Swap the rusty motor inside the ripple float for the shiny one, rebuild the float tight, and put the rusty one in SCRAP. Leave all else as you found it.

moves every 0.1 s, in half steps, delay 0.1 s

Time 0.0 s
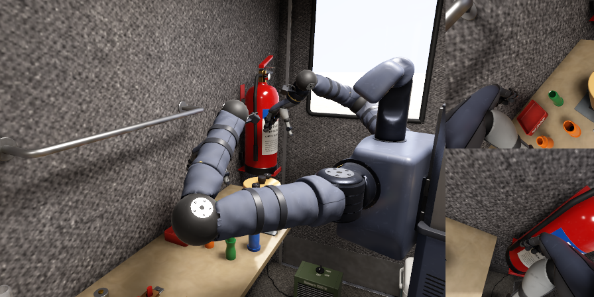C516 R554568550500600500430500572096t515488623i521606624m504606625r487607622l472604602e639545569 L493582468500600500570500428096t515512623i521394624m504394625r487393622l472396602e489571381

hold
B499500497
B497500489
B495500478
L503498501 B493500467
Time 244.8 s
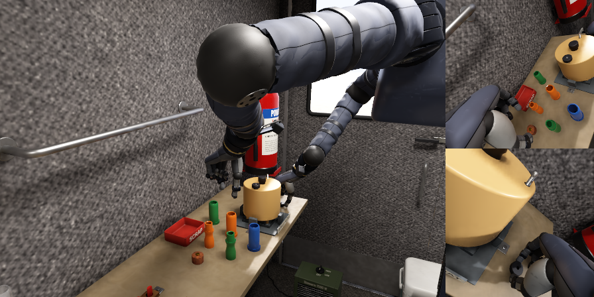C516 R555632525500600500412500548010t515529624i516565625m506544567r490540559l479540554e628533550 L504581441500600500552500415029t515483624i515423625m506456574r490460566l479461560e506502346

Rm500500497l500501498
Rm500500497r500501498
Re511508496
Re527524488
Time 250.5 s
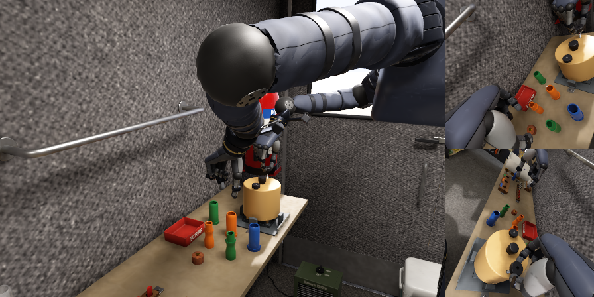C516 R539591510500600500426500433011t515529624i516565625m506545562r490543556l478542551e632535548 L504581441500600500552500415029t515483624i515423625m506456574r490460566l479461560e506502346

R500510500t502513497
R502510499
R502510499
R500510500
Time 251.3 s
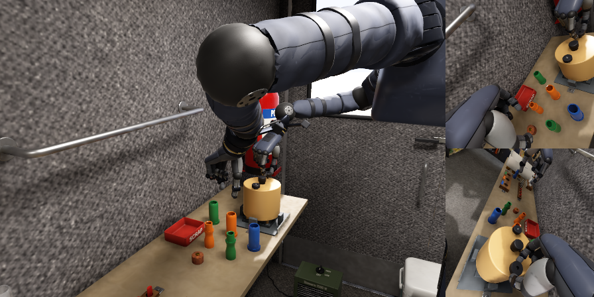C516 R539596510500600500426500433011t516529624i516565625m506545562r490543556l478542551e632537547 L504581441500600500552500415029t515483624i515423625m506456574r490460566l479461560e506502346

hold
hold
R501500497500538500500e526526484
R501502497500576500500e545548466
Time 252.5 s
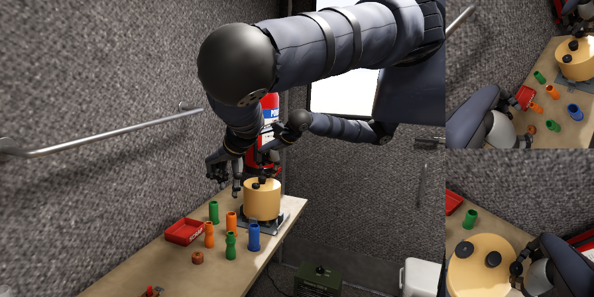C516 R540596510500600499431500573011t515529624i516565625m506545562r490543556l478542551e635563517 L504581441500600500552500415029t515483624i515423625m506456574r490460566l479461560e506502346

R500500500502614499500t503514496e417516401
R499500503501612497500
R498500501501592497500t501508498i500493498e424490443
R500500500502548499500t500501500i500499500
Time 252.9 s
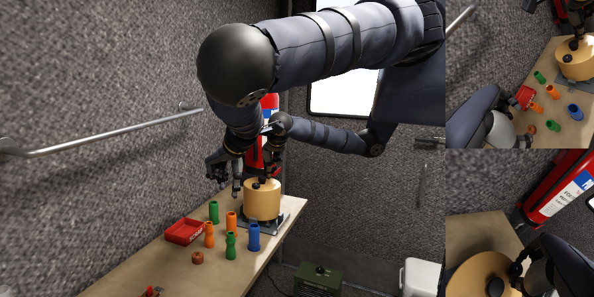C516 R539596510500600499506501600011t516529624i516565625m506545562r490543556l478542551e619567496 L504581441500600500552500415029t515483624i515423625m506456574r490460566l479461560e506502346

R501500502502492499500t500499500i500501500
R501500502500438500500t501497500i501502500
R503502501500402500500i500503500e574502579
R503500501500390500500t500498500i500502500
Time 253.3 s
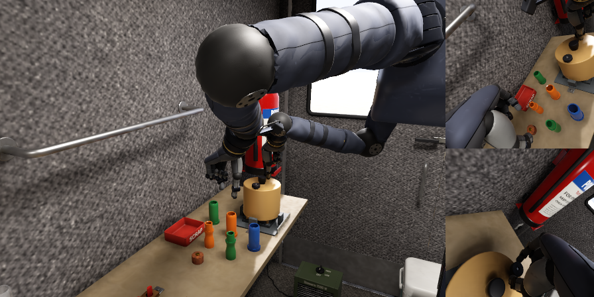C516 R539597510500600500488500599015t516526624i516567625m506545562r490543556l478542551e618567497 L504581441500600500552500415029t515483624i515423625m506456574r490460566l479461560e506502346

R500500500500388500500
R499500498500386500500t500498500m500499505r500499502l500499501e571460606
R499498498500386500500m500499506r500498506l501498505
R500498500498388501500t499498500i499501500m500500506r500498504l500499504
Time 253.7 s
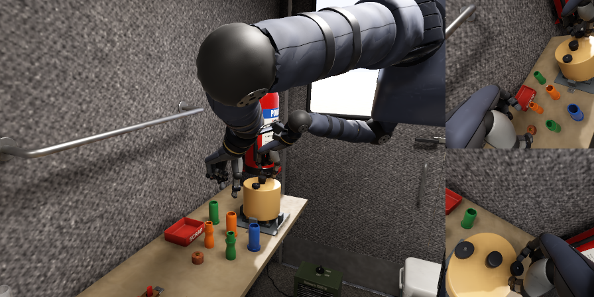C516 R539597510501600501418500558017t516525624i516569625m506544565r490542557l478541551e634562518 L504581441500600500552500415029t515483624i515423625m506456574r490460566l479461560e506502346

R500498500496390501500m500500506r500497504l500499503
R501498502498394501500m500500502r500498504l501498503
R501498502498398501500m500500502l501498503
R499498503498404501500m500500502
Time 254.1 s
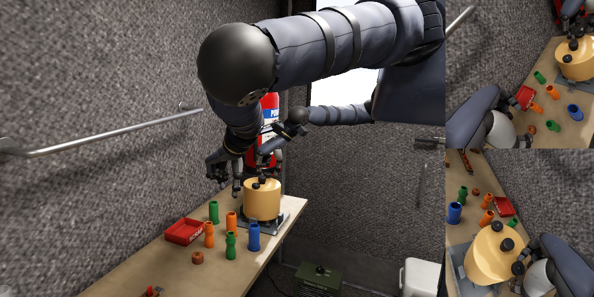C516 R540597510501600501402501481019t515523624i515570625m506544570r490539563l478539557e639548538 L504581441500600500552500415029t515483624i515423625m506456574r490460566l479461560e506502346

R497496503496410501500t500502500m500500504r500501503l500501503e456444542
R496496501496436501500t500505500i500496500r500501502
R496496501499472503500t500505500
Rt500505500
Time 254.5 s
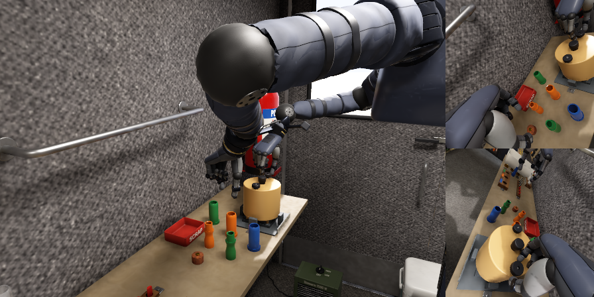C516 R539597510500600500426500433015t515526624i515568625m506544574r490540566l478539560e632537547 L504581441500600500552500415029t515483624i515423625m506456574r490460566l479461560e506502346

Rt500499500i500496500
R500498500500528500500t500504499l501500499e519520487
R500500500499566498500t501510498i501491498m500500497r500501498l501500497e540544470
R502502499499588498500t502516496i502486496r500500497
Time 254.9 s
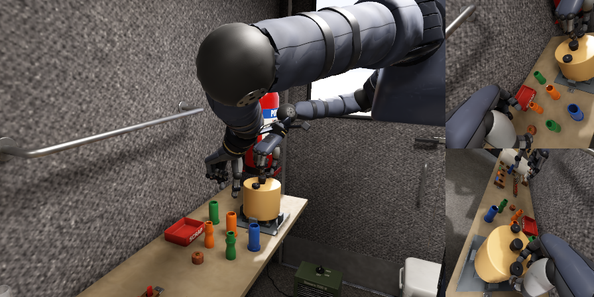C516 R539597510500600500417500444012t515527624i515566626m506544574r490540566l479539559e633539546 L504581441500600500552500415029t515483624i515423625m506456574r490460566l479461560e506502346

R502500499500596500500m500500497r500500497l501500497e534560447
R500498500501602502500t503515495i502484495m500500497r500500497l501500497
R500498500503608501500t503515496m500500497r500500497
R498498501503612501500m500500497r500500497l500500498
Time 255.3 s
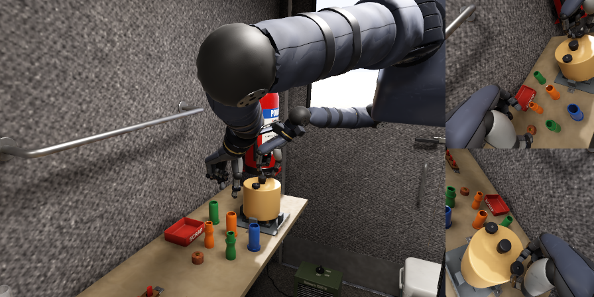C516 R540597510500600499401500513010t514530624i515566625m506544570r490540562l479539556e640551535 L504581441500600500552500415029t515483624i515423625m506456574r490460566l479461560e506502346

R498498501502612499500m500500497r500500497l500500498
R500498500502612499500e440548394
R500498500502614499500m500500497r500501497l500501498
R501500502502614499500
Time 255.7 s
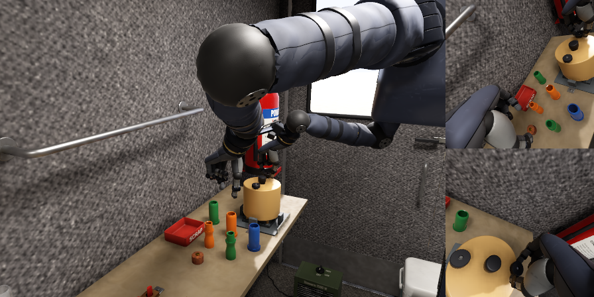C516 R539597510500600499442500582010t515529624i515565625m507544567r490540559l479539553e633565513 L504581441500600500552500415029t515483624i515423625m506456574r490460566l479461560e506502346

R500498500502612499500m500500497e411504409
R500498500501602497500t501512497i501490497m500500499e415490437
R500500500501560497500t500504499i500497499m500500501
R500498500502520499500t500499500i500501500r500500501
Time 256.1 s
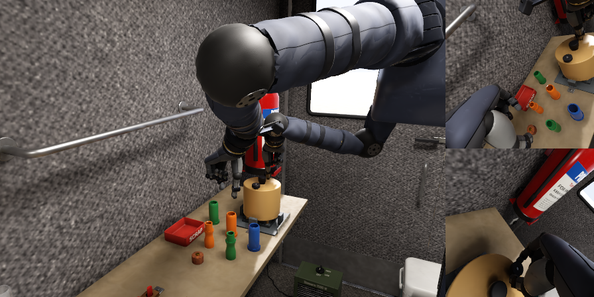C516 R539597510500600500515500599011t514529624i515565625m507544564r490541557l479540552e616566494 L504581441500600500552500415029t515483624i515423625m506456574r490460566l479461560e506502346

Rt501498500i500502500
Rt501497500i500503500
Rt501497500i500503500
Ri500502500
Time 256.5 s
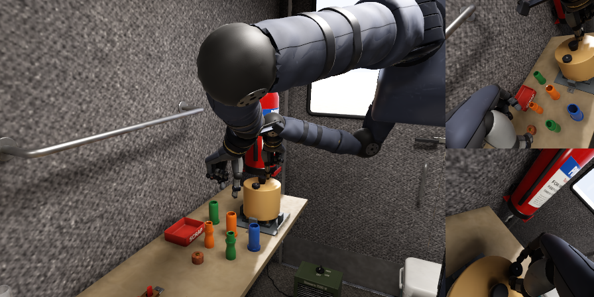C516 R540596510500600501518499598015t515526625i515568625m507544565r490541558l479540552e613566493 L504581441500600500552500415029t515483624i515423625m506456574r490460566l479461560e506502346

R500502500500488500500t500498500m500500503r500500502l500500502
R500500500500450500500i500501500m500500506l500499503
R501500502500410500500m500500506r500501504e569504573
R503500501500392500500m500500502r500500504l500499505
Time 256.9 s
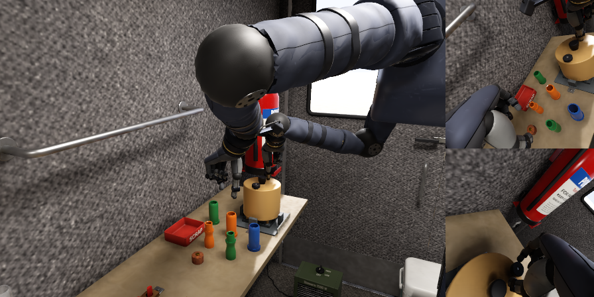C516 R539597510500600501493499600018t515523625i515570625m507544569r490541560l478540554e617567496 L504581441500600500552500415029t515483624i515423625m506456574r490460566l479461560e506502346

R503500501498388501500m500500502e581480600
R502500499498388501500m500500502l501500504
R500498500498388501500r500500502
R499498498498386501500m499500502e545440607
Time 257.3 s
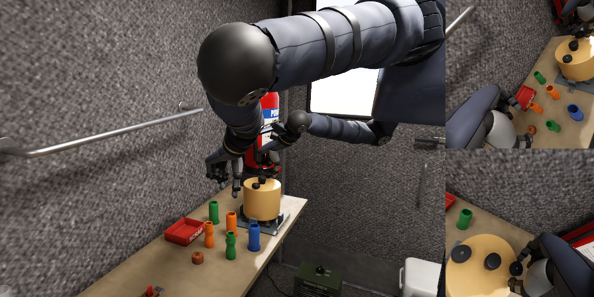C516 R540597510500600501422500563019t515523625i515570625m507544572r490541564l479539559e633563516 L504581441500600500552500415029t515483624i515423625m506456574r490460566l479461560e506502346

R500498500498388501500r500500502
R501500502498394501500m500500501
R501500502498398501500
R499498503498402501500
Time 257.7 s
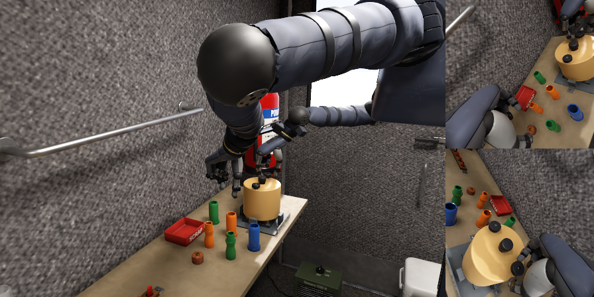C516 R540597510501600501401501487019t515523625i515570625m506543574r491541566l479539560e639549537 L504581441500600500552500415029t515483624i515423625m506456574r490460566l479461560e506502346

R498496501498408501500e460438547
R496496501496428501500t500506500i500496500
R496498501496462501500
Ri500496500
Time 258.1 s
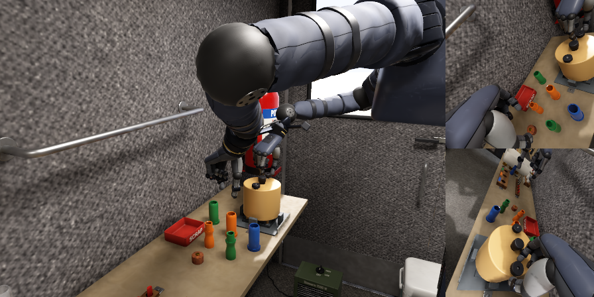C516 R539597510500600500425500434015t515526625i515569625m507543574r491541566l479539560e632537547 L504581441500600500552500415029t515483624i515423625m506456574r490460566l479461560e506502346

Rt500500499i500496500
R499498498500518500500t500505498i500496499l500500499
R499500498500552500500t501511497i501491497m500500497r499500498l500500498e530520489
R502500499500578500500t502517496i502487496r500500497l500500497
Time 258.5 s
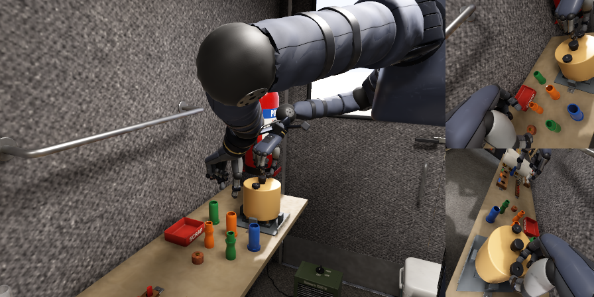C516 R539597510500600500420500440012t514527624i515566625m507543574r490541566l479539559e632537547 L504581441500600500552500415029t515483624i515423625m506456574r490460566l479461560e506502346

R502500499500590500500m500500497
R500498500500596500500m500500497r500500497l501500497
R497498499500602500500i502486496m500500497r500500497
R497500499503608501500t503514496m500500497l501501498
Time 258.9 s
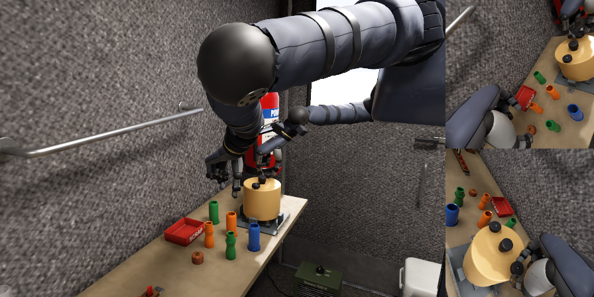C516 R540597510500600499400500503010t514530624i515566625m507544569r490540562l479539556e639547540 L504581441500600500552500415029t515483624i515423625m506456574r490460566l479461560e506502346

R498498501503612501500m500500497r500500497l500500498
R498498501502614499500
R498500501502614499500m500500497r500501497l500500498
R498498501502614499500e422532397
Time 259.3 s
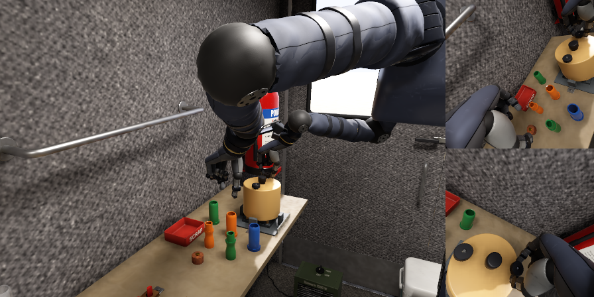C516 R539597510500600499434500575010t514529624i516565625m507544566r491540559l479539554e634561519 L504581441500600500552500415029t515483624i515423625m506456574r490460566l479461560e506502346

R500498500501614497500
R498498501501612497500i502488496m500501498r499501499l500501499
R500498500502584499500t501507498i501494498m500500499
R500500500502538499500t500500499i500501500m500500501r500500501l500500501
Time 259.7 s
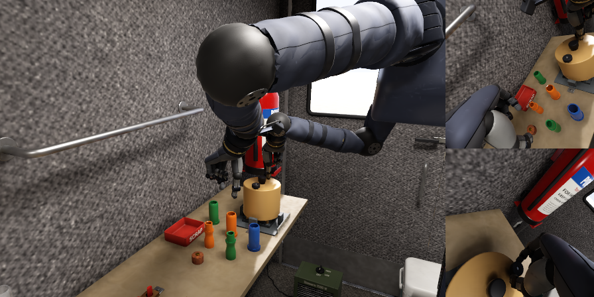C516 R539597510500600500509500600011t514529624i516565625m507544563r490542557l479540552e617566498 L504581441500600500552500415029t515483624i515423625m506456574r490460566l479461560e506502346

R500500500501480497500t500498500i499501500r501499501l500499501e512500521
R501498502500428500500t501497500i500502500
R503500501500398500500t500497500i500502500
R502500499500388500500t500498500i500501500e582486596
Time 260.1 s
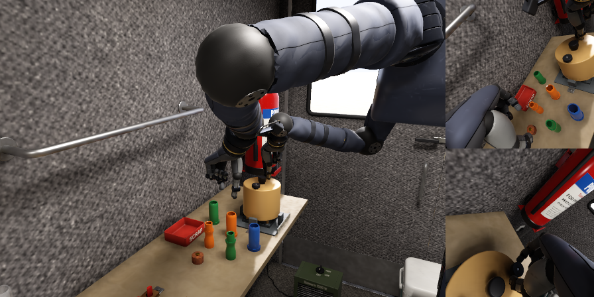C516 R539597510500600500484500599015t515526624i515568625m507544565r491541558l478540553e619566500 L504581441500600500552500415029t515483624i515423625m506456574r490460566l479461560e506502346

R501500497500386500500
R501500497500388500500t500498500i500501500m500499504r499499502l500500502
R501500497497388499500m500500506l500500503e554444606
R500500500497386499500m500500506r499501505
